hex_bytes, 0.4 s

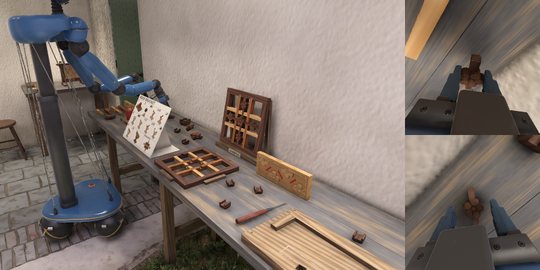R -270 649 2227, 39 92 1, 2 0 -100, 66. L -482 627 2450, 32 93 17, 40 -29 87, 42. Base. Camera 714, 0 36 93, 100 1 0

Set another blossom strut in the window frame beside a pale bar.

7D37FC8538008008004CF800800800800800800A79800800800
